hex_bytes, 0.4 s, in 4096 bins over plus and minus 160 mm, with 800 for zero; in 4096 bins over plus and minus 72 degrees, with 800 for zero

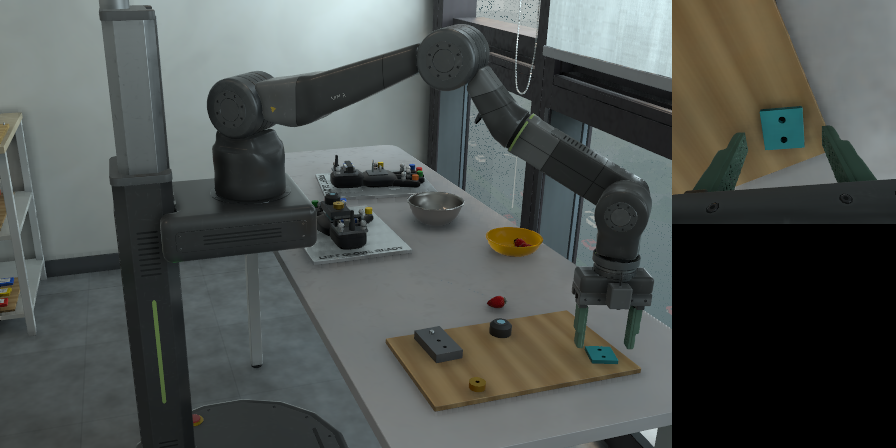R 434 594 1034, 0 100 0, 100 0 -5, 69. Base. Camera 637, 0 35 94, 100 0 0

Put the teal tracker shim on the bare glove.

8137F382C8008008005F4800800800
